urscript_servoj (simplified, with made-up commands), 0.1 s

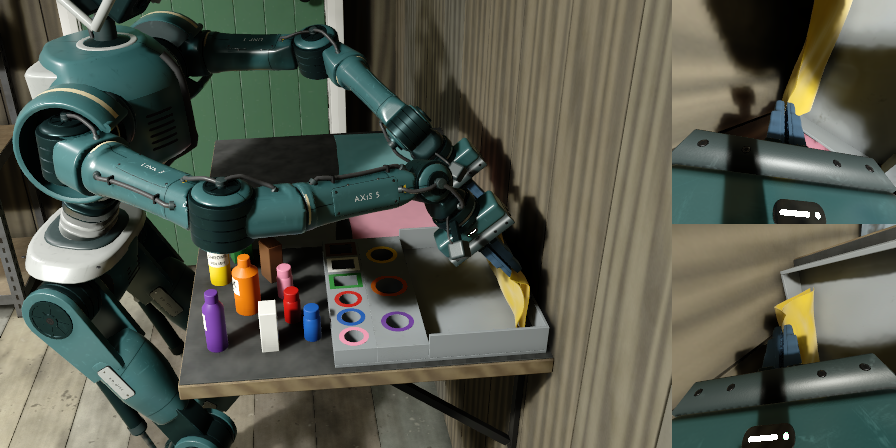R joints 86 31 -90 66 69 -49 -60, 716 -190 941, 64 15 -75, -74 -15 -66, 2. L joints 95 -3 -108 54 -116 66 -10, 680 -4 944, 64 14 -75, -73 -16 -66, 2. Torso joints 358. Base. Camera 614 -1227 1608, -14 86 -50, 99 14 -3
right: servoj([1.5070, 0.5478, -1.5723, 1.1499, 1.2104, -0.8633, -1.0450])
right: rq_move(250)
left: servoj([1.6616, -0.0495, -1.8834, 0.9376, -2.0290, 1.1567, -0.1787])
left: rq_move(250)
set_torso([0.358])
set_base([0.000, 0.000, 0.0000])

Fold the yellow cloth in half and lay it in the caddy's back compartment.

right: servoj([1.4960, 0.5717, -1.5758, 1.1933, 1.2008, -0.8703, -1.0211])
right: rq_move(255)
left: servoj([1.6553, -0.0382, -1.8840, 0.9764, -2.0287, 1.1655, -0.1527])
left: rq_move(255)
set_base([0.000, 0.000, -0.0001])
